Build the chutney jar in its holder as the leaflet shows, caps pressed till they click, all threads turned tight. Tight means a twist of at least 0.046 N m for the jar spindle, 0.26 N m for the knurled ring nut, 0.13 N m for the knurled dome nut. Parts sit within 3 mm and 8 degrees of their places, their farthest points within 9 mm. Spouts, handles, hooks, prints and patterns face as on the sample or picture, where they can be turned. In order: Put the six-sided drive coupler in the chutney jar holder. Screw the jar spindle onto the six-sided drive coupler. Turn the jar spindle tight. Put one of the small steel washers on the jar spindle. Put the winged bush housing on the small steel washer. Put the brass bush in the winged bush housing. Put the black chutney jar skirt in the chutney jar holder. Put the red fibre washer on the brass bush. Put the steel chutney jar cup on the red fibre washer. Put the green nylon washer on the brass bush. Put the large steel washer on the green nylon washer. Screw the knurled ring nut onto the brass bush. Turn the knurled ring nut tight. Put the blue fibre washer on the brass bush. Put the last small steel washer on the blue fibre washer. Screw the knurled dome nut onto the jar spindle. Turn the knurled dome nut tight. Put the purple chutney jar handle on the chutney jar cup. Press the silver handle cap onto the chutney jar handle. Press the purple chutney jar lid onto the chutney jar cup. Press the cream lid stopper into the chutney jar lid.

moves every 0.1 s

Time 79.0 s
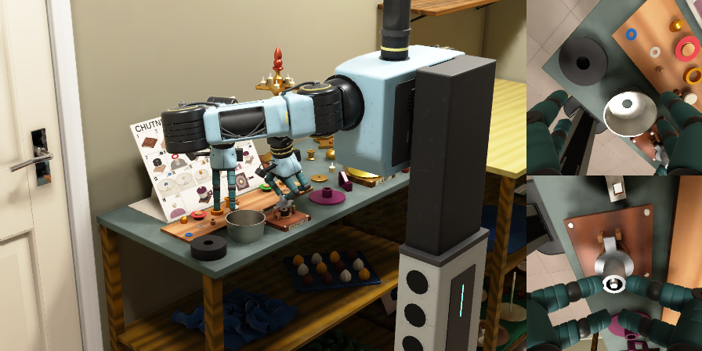C522 R519709738515598512437500577018t519483608i519517609m481511605r481489605e571641776 L477692701500600500491500600101t518559631i519441631m481441631r481559631e465624627

R502507500
R502507500
R501507500500500500500
R501506500
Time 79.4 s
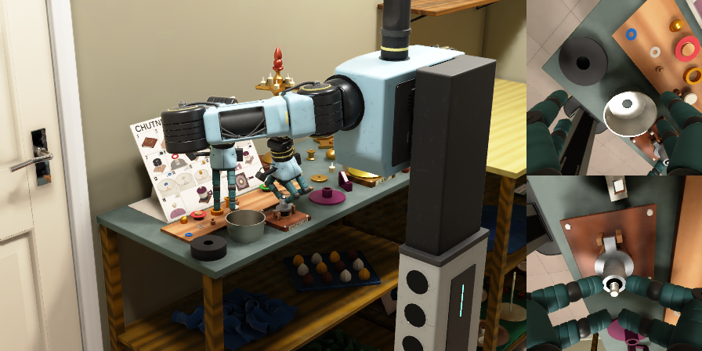C522 R519711738515598512437500577018t519483608i519517609m481511605r481489605e571642776 L477692701500600500491500600101t518559631i519441631m481441631r481559631e465624627

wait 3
Rt500503499i500494496
Rt500501500i500498499
Rt500499500i500501500m500501500r500499500
Rt500497500i500503500m500503500r500497500
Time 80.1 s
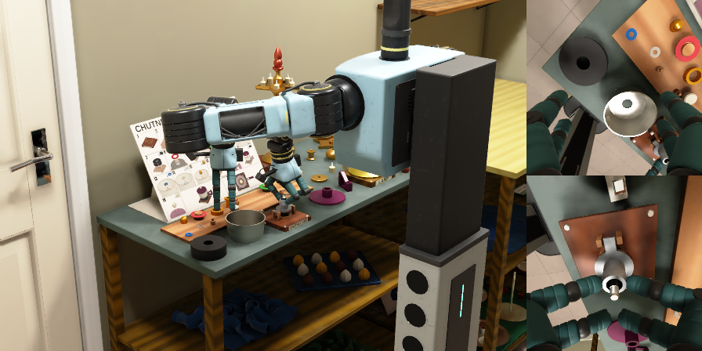C522 R519712738515598512437500577020t519482609i519518609m481511605r481489605e571642775 L477692701500600500491500600101t518559631i519441631m481441631r481559631e465624627

Rt500495499i500505500m500506500r500494500
Rt500494500i500506500m500509502r500491502
Rt500497500i500503500m500508503r500491503
Rm500506503
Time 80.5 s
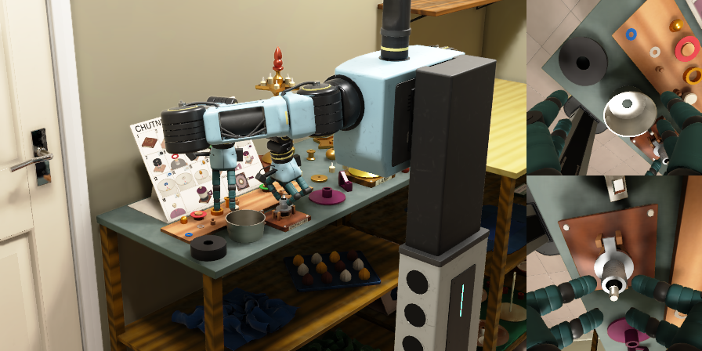C522 R519712738515598513437500577030t519477609i519523609m481520607r481480607e571642775 L477692701500600500491500600101t518559631i519441631m481441631r481559631e465624627

R501498500m500504502r500496502
R501496500
R501493500
R501484500r500499501
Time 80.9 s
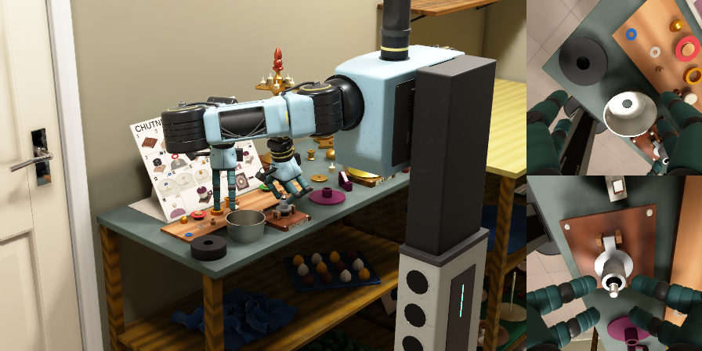C522 R519711738515598513437500577030t519477609i519523609m481522609r481478608e571642776 L477692701500600500491500600101t518559631i519441631m481441631r481559631e465624627

R501476500
R501472499500503500500
R499475500500508500500t500504500i500495500m500496500r500504500
R495483500500521499500t500501500i500497499m500497499r500503499
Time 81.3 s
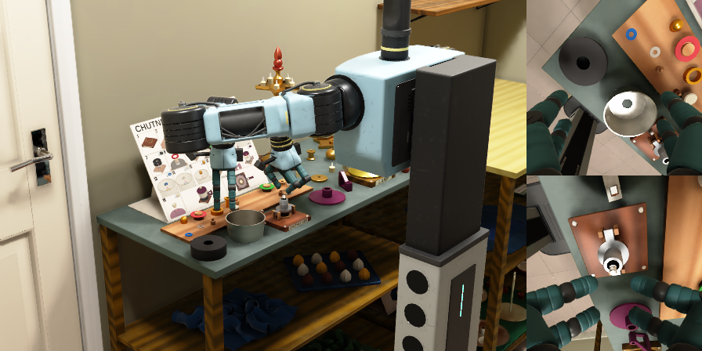C522 R519703738515598512441500580026t519479609i519521609m481521609r481479609e571639777 L477692701500600500491500600101t518559631i519441631m481441631r481559631e465624627

R490491501501535499500t500504500i500496500m500497500r500504500
R484497502501549498500t500501499i500498499m500498499r500502499
R480499502501559498500t500502501i500498501m500499501r500501501
R476499501500564498500t500501499i500497499m500497499r500503499
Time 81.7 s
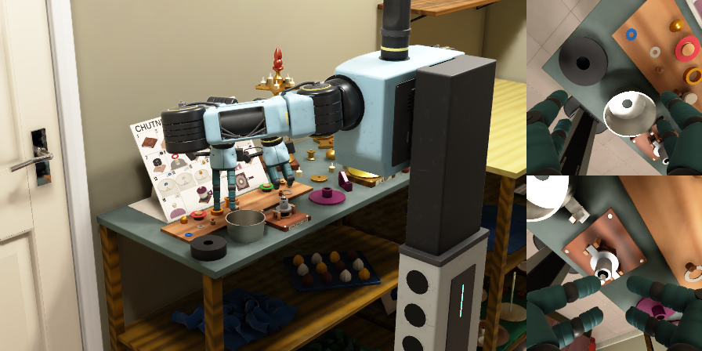C522 R513701738521598503489500599022t519481609i519519609m481519609r481481609e569640774 L477692701500600500491500600101t518559631i519441631m481441631r481559631e465624627

R474499502500566498500t500499501i500500501m500500501r500500501
R472499502499567499500t500500501
R470500503499567499500t500500501e494509489
R468499504499567499500t500501500e495509489
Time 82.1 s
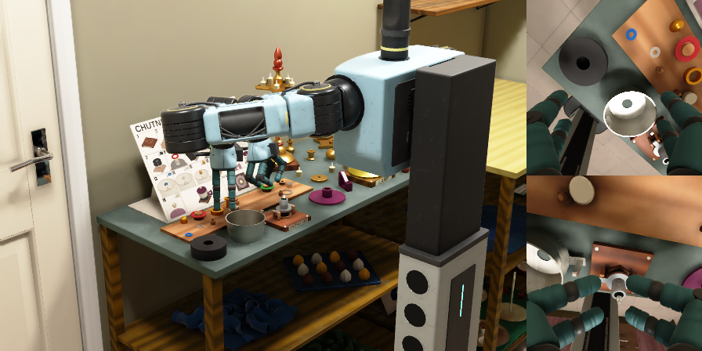C522 R504701738519597486559500581022t519481609i519519609m481519609r481481609e566642771 L477692701500600500491500600101t518559631i519441631m481441631r481559631e465624627

R467500505499567499500
R466499507499567499500
R465500509499567500500
R464499511499567501500
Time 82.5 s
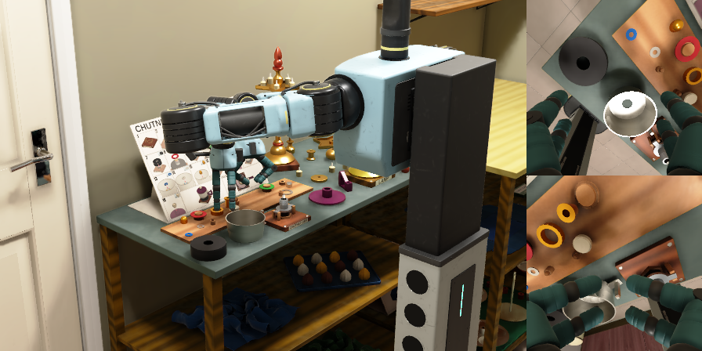C522 R492701740506597475598499521021t519481609i519519609m481519609r481481609e564644768 L477692701500600500491500600101t518559631i519441631m481441631r481559631e465624627

R464499513499568501500
R464499515498568502500
R465500516498567502500
R467507517499565502500
